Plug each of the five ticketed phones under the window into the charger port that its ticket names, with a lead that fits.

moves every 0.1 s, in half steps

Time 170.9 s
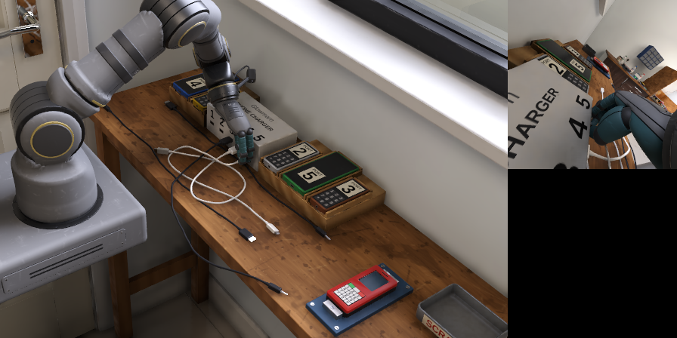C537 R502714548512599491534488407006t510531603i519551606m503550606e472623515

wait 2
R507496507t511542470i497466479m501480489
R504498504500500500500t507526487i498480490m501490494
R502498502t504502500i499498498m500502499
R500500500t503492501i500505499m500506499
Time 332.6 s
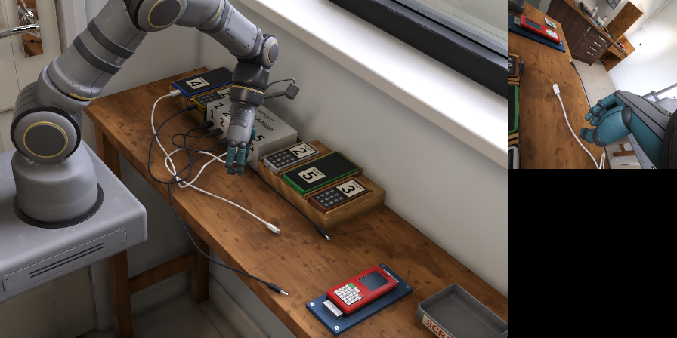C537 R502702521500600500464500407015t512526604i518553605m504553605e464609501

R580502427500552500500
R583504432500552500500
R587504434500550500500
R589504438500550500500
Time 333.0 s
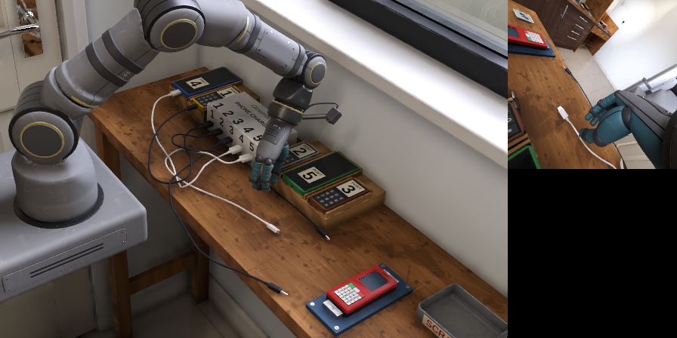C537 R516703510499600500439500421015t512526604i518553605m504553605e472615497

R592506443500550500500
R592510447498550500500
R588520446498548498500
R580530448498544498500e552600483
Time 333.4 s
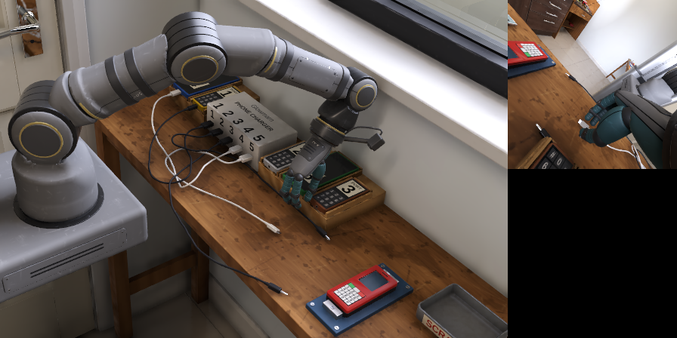C537 R530705501499600500419499441015t512526604i518553605m504553605e481627495

R563536454500534498500e542594480
R544536464500522498500
R524524476
hold
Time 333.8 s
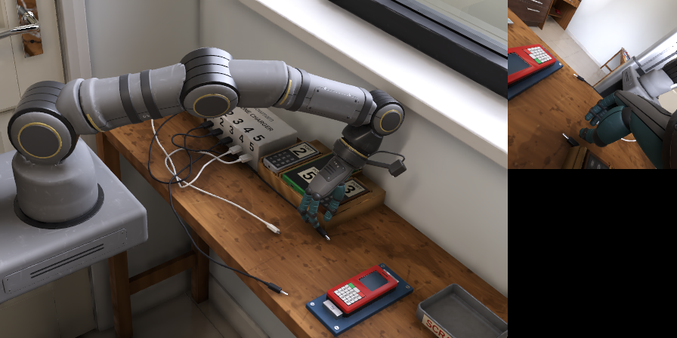C537 R537710496500600500412500452015t512526604i518553605m504553605e486641492

R504504496500502500500
hold
R500500500
hold
R500506498500498500500
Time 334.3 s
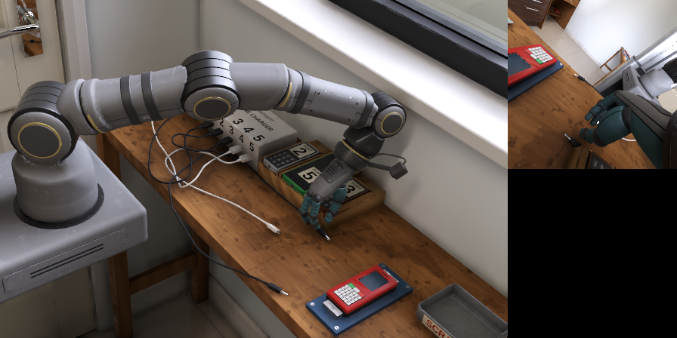C537 R537710495499600500412500452015t512526604i518553605m504553605e487642492

R500516496500494500500
R508530499500490500500
R518538506500486500500
R523538510500486500500
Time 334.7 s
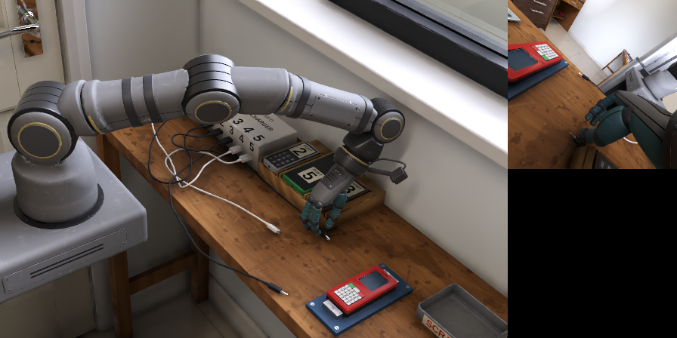C537 R539714495499600500414500448015t512526604i518553605m504553605e487645493

R519534510
R511526507
R506520505500498498500
R502514502
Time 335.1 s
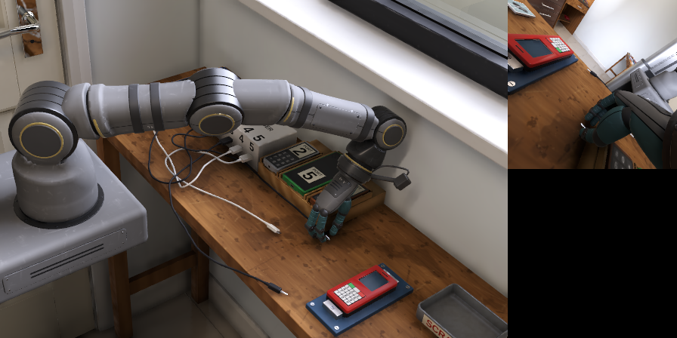C537 R541719497499600500417499445015t512526604i518553605m504553605e489651496

hold
hold
hold
Rt500505500i500495500m500495500
hold
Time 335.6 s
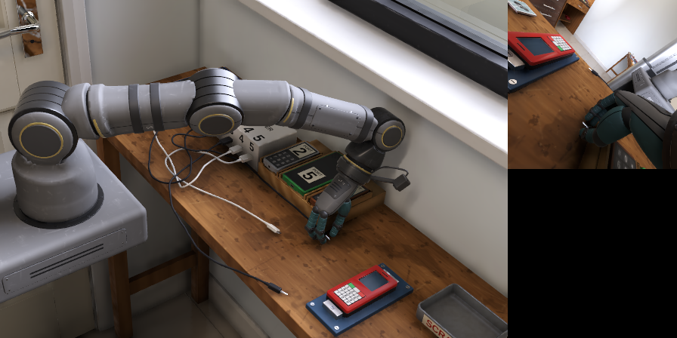C537 R541720497500600500417500445015t512526604i518553605m504553605e489651496

Ri500495500m500495500
Rt501509498i500493498m500497499
Rt504528486i499480491m500490495
Rt507540472i498472482m501485491
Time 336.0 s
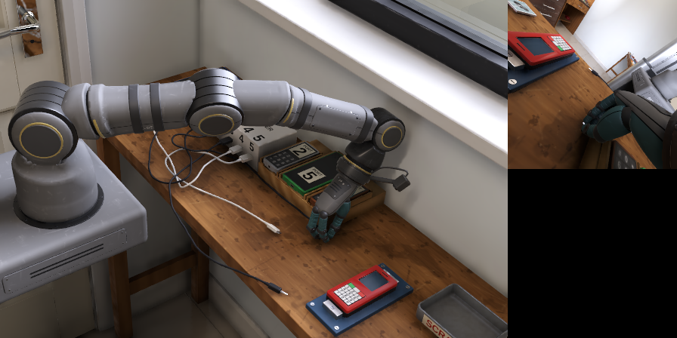C537 R541720497500600500417500445000t514537602i517543603m503547605e489651496

Rt505534475i499477485
Rt506531477i499479486m502487493
Rt506527481i499482489m503489495
Rt506522486i499486492m503491496
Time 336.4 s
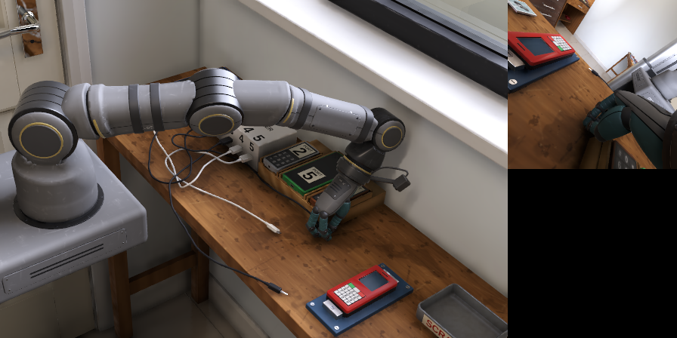C537 R541720497500600500417500445000t510542600i517540602m502545603e489651496

R500500500t505516492i499489495m502493498
R496498496t502488506i501508504m500502502
R491498491
R485500488t502490504m500502501
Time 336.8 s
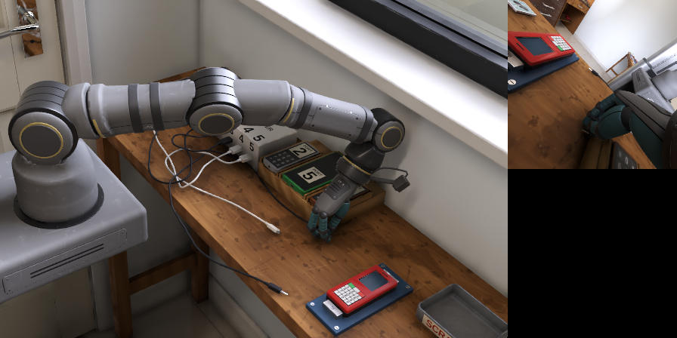C537 R541720496500600500417500445000t511538603i518544605m503545605e488650495

R481500484m501502501
R478500482
R478502480t502499500
R478502482
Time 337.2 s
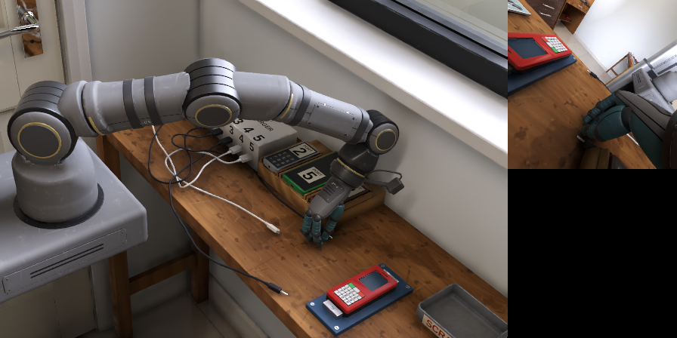C537 R538720494500600500417500445003t512531605i518546605m503547606e487644492

R481502486t502501500
R487502491t501502499
R493502493t501503499
hold
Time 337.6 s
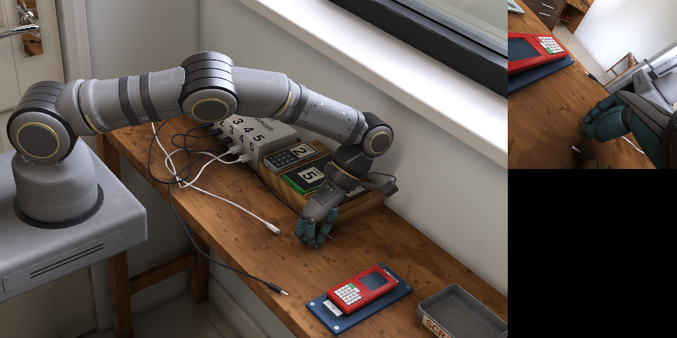C537 R535720492500600500417500445003t513531604i518547605m504547605e487641490

hold
Rt500502500
Ri499500500
Rt499501500m500501500
R500500500t499497500i499503500m500504500
R502490502500502500500t499490500i500509500m500510500
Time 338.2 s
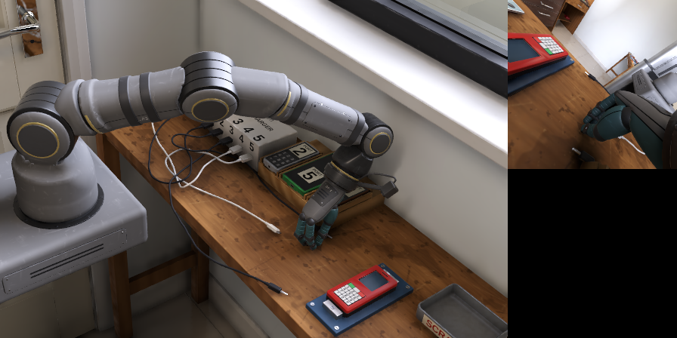C537 R535720492500600500417500445002t513532604i517547605m504548605e486641490

R502482504500504500500t499485500i500511500m500511500
R502482504t500488500
R502488504500504502500t500495500
R507492511500514502500
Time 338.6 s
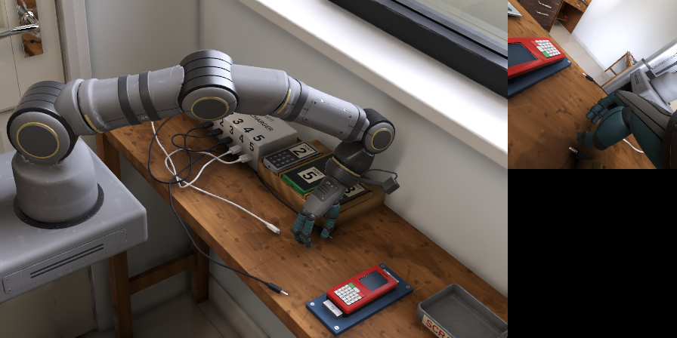C537 R535717492500600500416500446026t513519604i517557605m504558605e486640490

R514492521502524502500t500501500
R521492528502532500500
R523496530502534500500
R519506528502526500500
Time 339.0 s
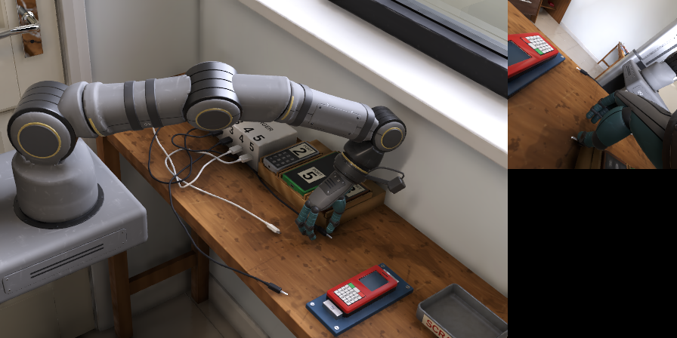C537 R538716496500600501409500460025t513520604i517558605m504558605e488647492

R514516521502516500500
R507520515e507546509
R503518508e504532502
R500512504e504518498
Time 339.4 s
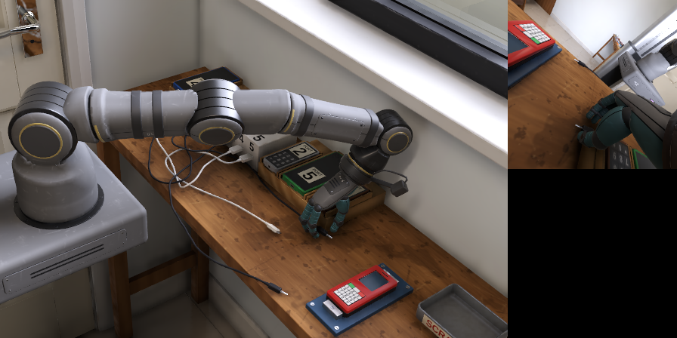C537 R540719499499600502406500466025t513520604i517558605m504558605e489656495

Re502508498
R500502500
hold
Ri501501500
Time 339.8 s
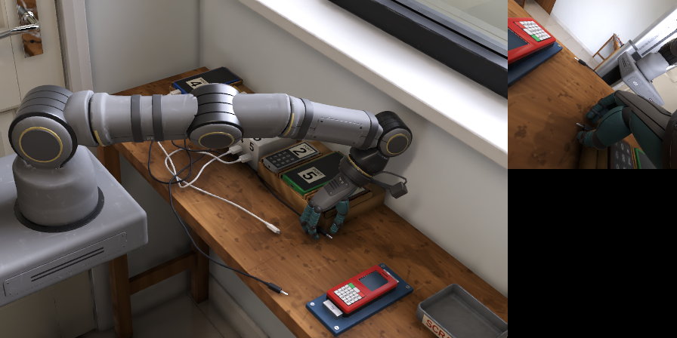C537 R540720499500600502406500466025t513520604i518558605m504558605e489657494

hold
R498500502
R494502503
R490502501
R488502499
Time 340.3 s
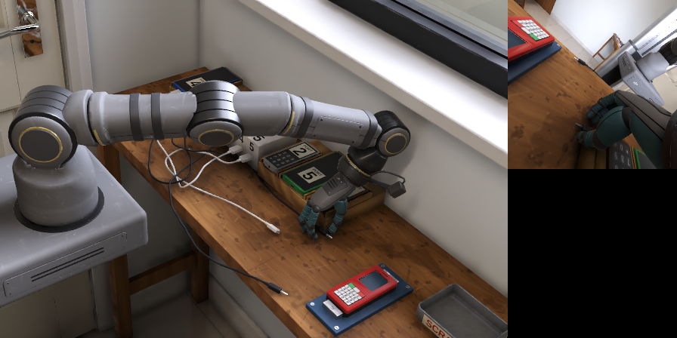C537 R539720499500600502406500466026t513520604i518558605m504558605e489655494

R488502495i500501501
R487502493t500501500
R487502491
R485502490
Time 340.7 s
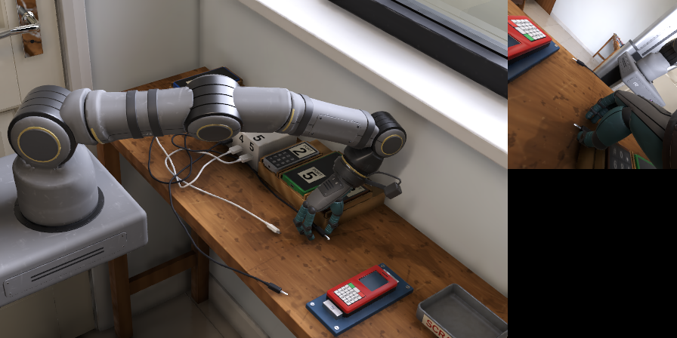C537 R537720499500600502406500466024t513520604i518556605m504558605e488651491

R483502492i499503501
R480502494t500501500i499504500
R480502496t500502500i500501500m500498500
R480502498t502521494i500487496m500493498
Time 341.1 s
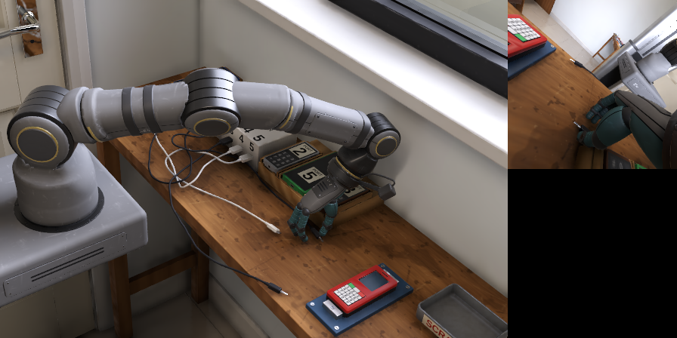C537 R534720497500600502406500466023t513521605i517556605m504557605e487647488

R478502500t505539481i499474489m500487494
R478502500t507546468i499467482m501482492
R480498500t505533477i498474485m501488494
R482498500t504527484i497478489m500489496
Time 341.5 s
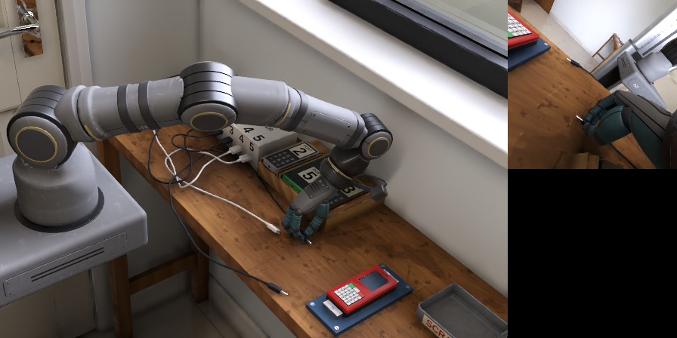C537 R531720497500600502406500466003t513535601i518549604m505552603e486643486

R486498501t504520490i499482492m499492498
R490500499t504514493i499486494m499494498
Rt503508497i500491497m499498499
Rt501501500i502496499m500502501
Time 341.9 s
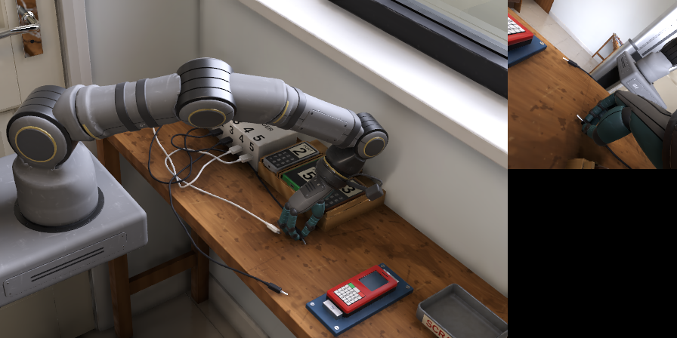C537 R529720497500600502406500466004t514533602i517549604m503551604e486641485

Rt500497501i501499500m500504501
Rt500496501i501500500
R500500500t500498501i501499500m500500501
hold
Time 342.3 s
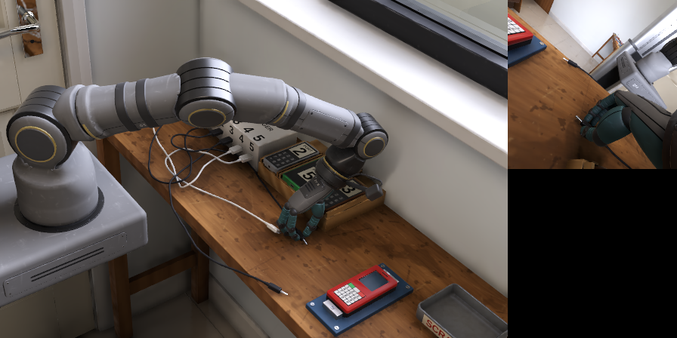C537 R529720497500600502406500466010t513529603i518549604m504553605e486641485

Rt500499501i500500501
R500498500
hold
R500498502498496500500t500498500i500502500m500501500
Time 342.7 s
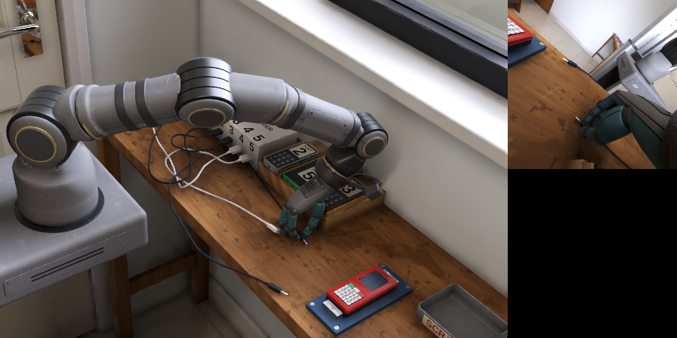C537 R529720497500600502406500466010t513528604i518549605m504552605e486641485

R500498504496492500500i500504500
hold
R502500504t500498500i500504500m500501500
R502502504
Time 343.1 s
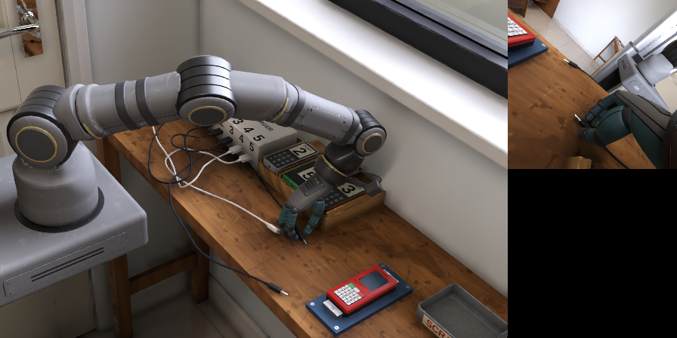C537 R529720498500600500407500463015t513526604i518553605m504553605e486640486

hold
R500502502
hold
Rt500503500i500496500m500495500
hold
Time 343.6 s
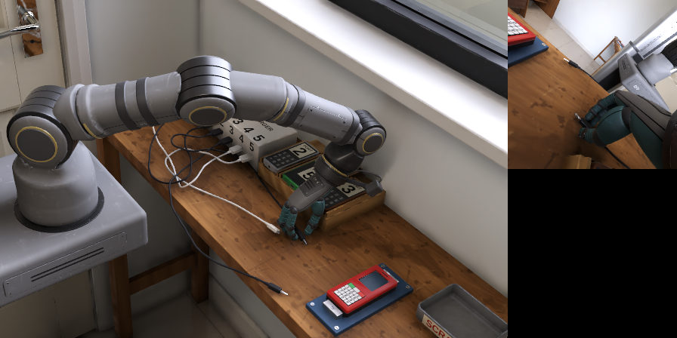C537 R529720498500600500407500463013t513526604i518553605m504551605e486641487

Rm500495500
Rt499503500i500496500m500497500
Rt499503500i500496500
Rt499504500
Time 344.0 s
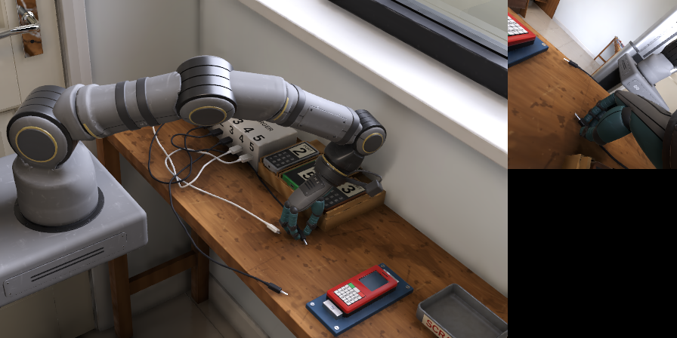C537 R529720498500600500407500463007t513528604i518549605m504548605e486641487

Rt501509497i499495498m500496498
Rt503528486i499483491m500490495
Rt507541472i498473483m501485491
hold
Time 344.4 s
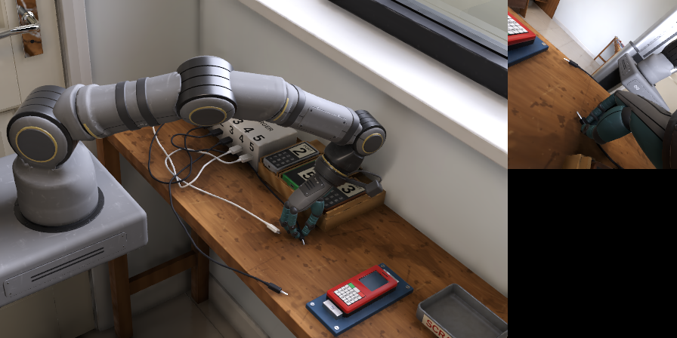C537 R529720498500600500407500463001t515532603i516548604m502545604e486641487

Rt506540471i501471482m502485492
Rt504538473m503486493
Rt503536476i498473485
Rt502532482i498476488m502489495
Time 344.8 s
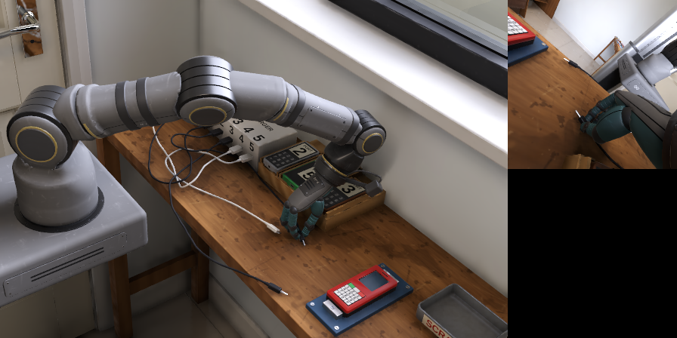C537 R529720498500600500407500463000t517533603i518548605m502543604e486641487

Rt500526487i499480491m502492496
Rt499519492i499484494m502494498
Rt498514495i499487496m502495498
Rt497511497i499490497m501496499
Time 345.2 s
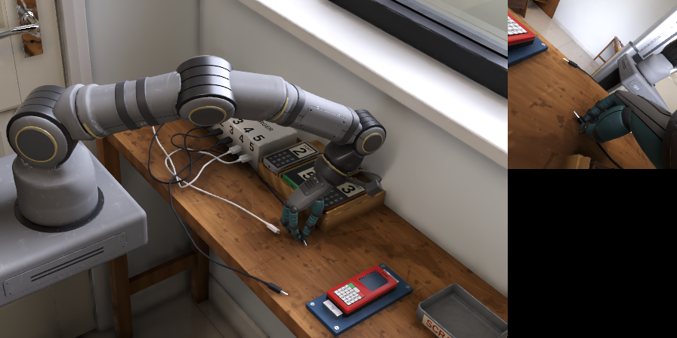C537 R529720498500600500407500463002t516531604i519548606m504544605e486641487

Rt497509497i498493497m500497498
Rt497507498i499495498m500497499
Rt498505498i499496498m500498499
Rt499502500i500499500m500499500
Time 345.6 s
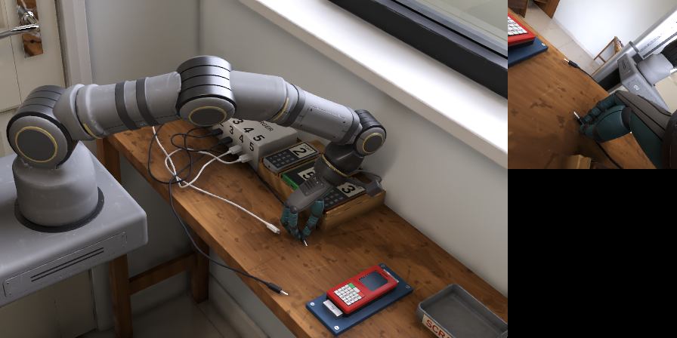C537 R529720498500600500407500463004t516530605i518548606m503545605e486641487

R500500500t501500500i500500501m500501500
Rt500499500i500501500
Rt500499500i500502500m500502500
R502500498500506500500t500498500i500503500m500503500
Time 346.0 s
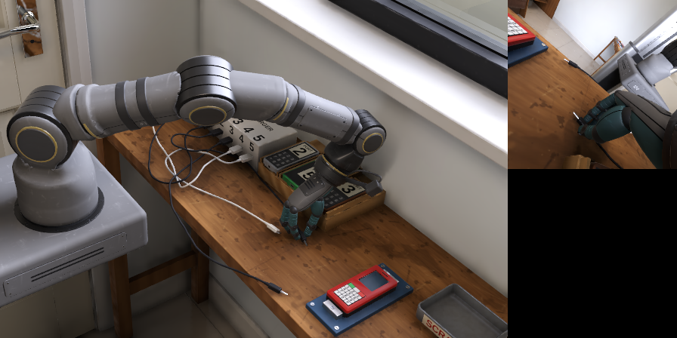C537 R529720498500600500407500463007t516528605i518549606m503547606e486641486

R502500496500512500500t499495500i500507500m500508500
R503500492500512500500t497494500
R503500492t496495499i500506499
Ri500502499
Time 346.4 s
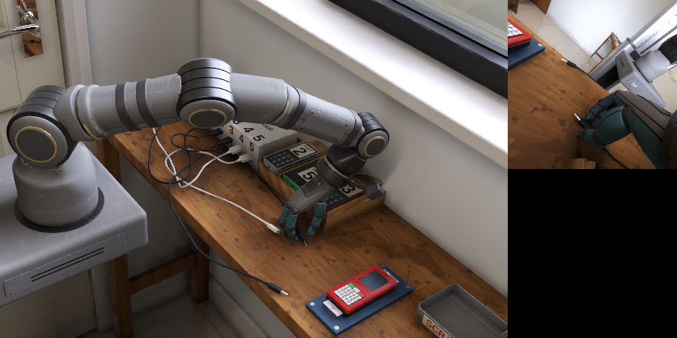C537 R529720497500600500405500468019t513523604i518555605m503554606e486641486

Ri500499500m501500500
Rt500502500
Rt500503500
hold
hold
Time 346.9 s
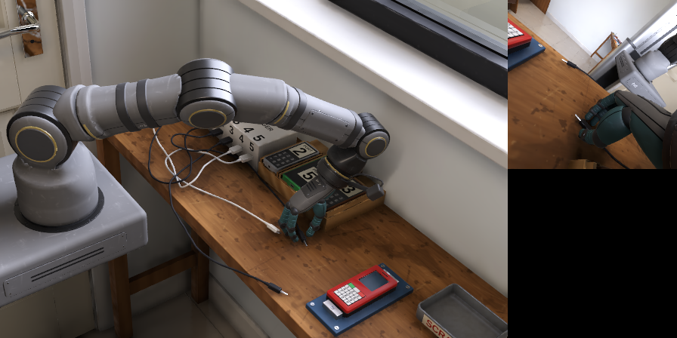C537 R529720497500600500405500468017t513525604i518554605m504554605e486641486

R500502500500504500500t500504501i500494500m500495500
R500502498500508500500
R500502498500508500500t500504500i500494500m500495500
Rt501510497i499493498m500496499
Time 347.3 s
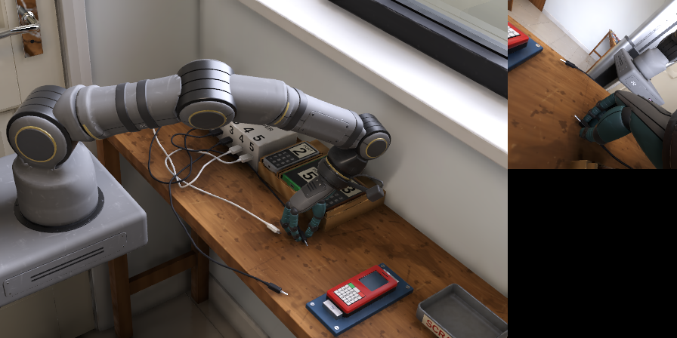C537 R530720497500600500404500471008t512527605i518548606m504548606e486642485

Rt504530486i498481491m500490495
Rt505534482i498478488m500488494
Rt505533482i498478488m500488494
Rm501488493
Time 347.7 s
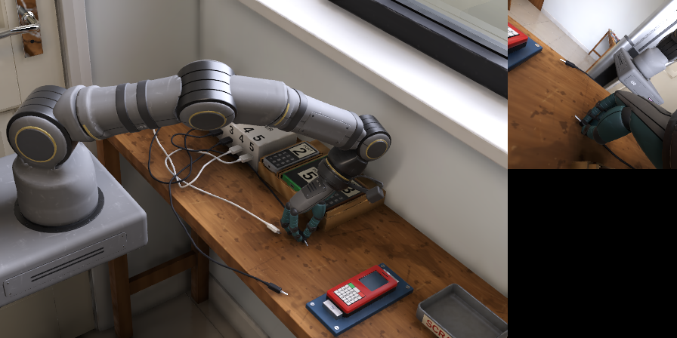C537 R529720497500600500404500472003t512531604i518546605m502547605e486642485

Rt505530484i498480489m502489494
Rt504526487i499483491m502491495
Rt503522490i499486493m500492496
Rt503519492i499488495m499493497
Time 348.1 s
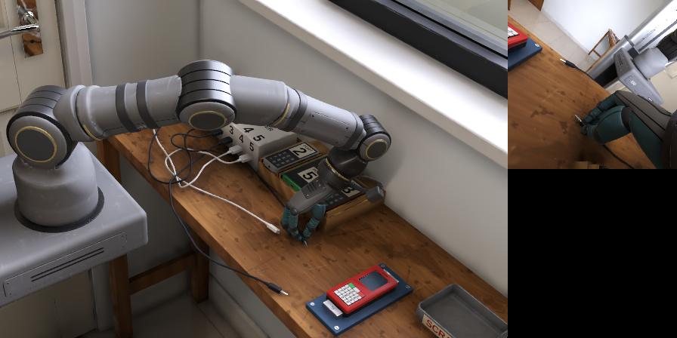C537 R529720497500600500404500472003t512531604i517546605m504547605e486642485

Rt503517493i500488495
Rt502517493m500494497
R500496500t502516494i501488495
R500484500i500488495
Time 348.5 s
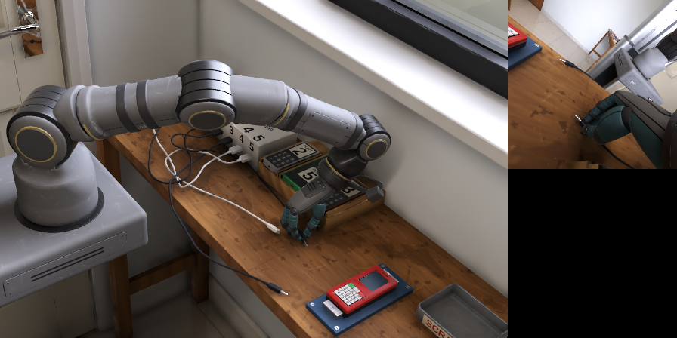C537 R529720497500600500404500472004t512531604i518547605m503547605e486642485

R500470500500498500500t502518493i499487495
R498458498500492500500
R498452498500480500500
R496448500500468500500
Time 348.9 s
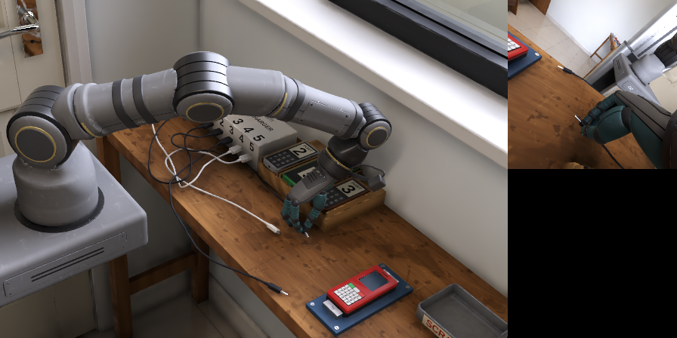C537 R529713496500600500406500466004t512530604i517546605m503547605e485638485

R496446504500458500500
R493448505500452500500
R489450509500450500500t502517493i500488494
R487452513500450502500
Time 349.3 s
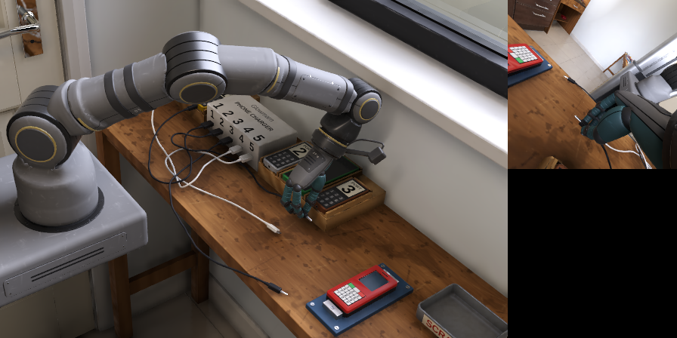C537 R528706497500600500416500446004t512530604i518546605m503547605e481631486

R482456518500450502500i499489495
R477462526500450502500t502520492i498489495m500493497
R473470531500452500500t503523490i498487494m500492496
R470478535502452500500t503524490i498486494
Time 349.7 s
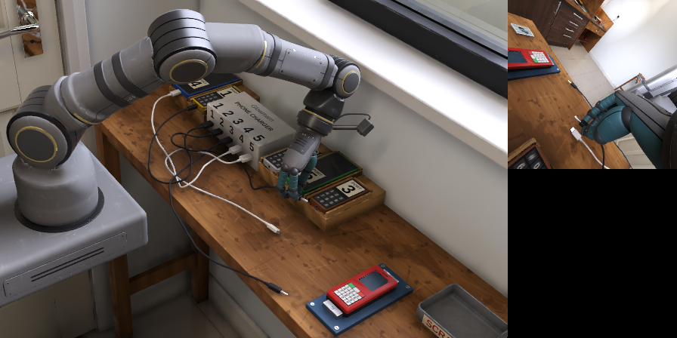C537 R524699501500600500437500422003t512530604i519546605m503547605e477623488

R470484537502452500500t503523490m501492496e474466503
R470488539500450502500t503522490
R468492541500450502500t502519492m501494497
R468496541500450502500t502518493i503485494
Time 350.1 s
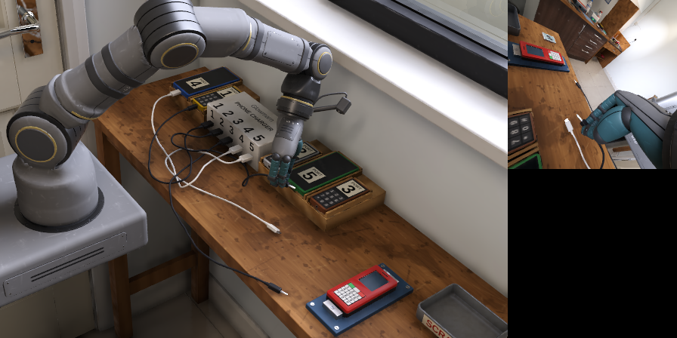C537 R519697508499600500461500408003t512531604i514547605m503546605e473618489

R466498541500450500500t501517493i503486494
R468502541502450500500t501516494m501495498
R466504541502450500500t501515494i501489495
R468506539500450502500t501515495i501490496m500496498
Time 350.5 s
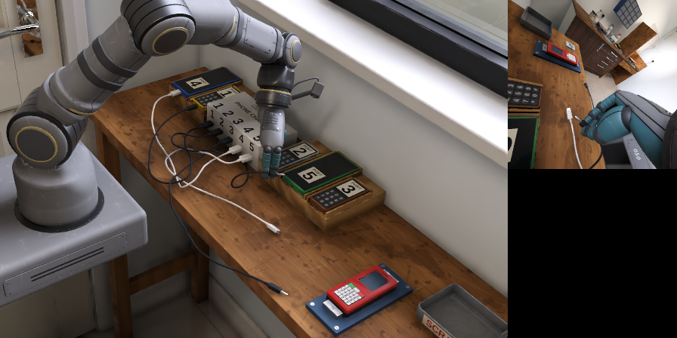C537 R514698515499600500488500401004t511530604i517546605m504547605e468614491

R468508539500450500500t501514495
R468512539500450500500t502516494m500495497
R470514539500450500500i499491496
R470516539500452502500m501494497
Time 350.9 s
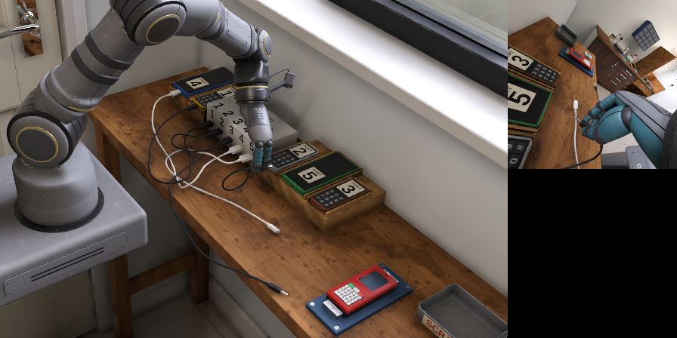C537 R509700521499600499517500401004t511530604i518546605m503548605e465610492

R470518537500452502500t503519492i499489495m501493497
R472522537500450502500t503521491i499487494m500492496
R477528534502450500500t504523490i499486494m500491496
R483534530502452500500t504523490
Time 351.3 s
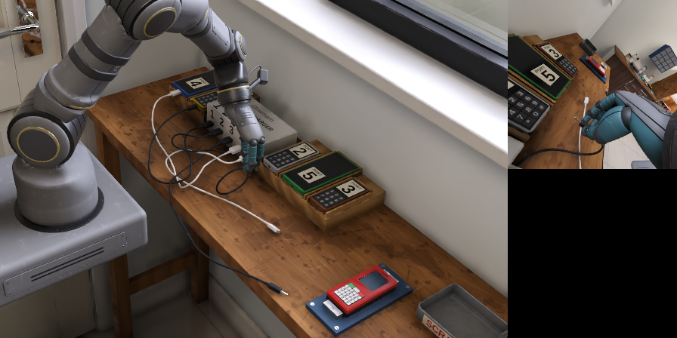C537 R505703526498600499540500408003t511530604i519545605m503548605e463609494

R493540525502460500500
R504542522500470500500t504522491i496490495
R514536519500482500500t504519493i495492497m500493497
R521526516t504515494i496494497m500494497
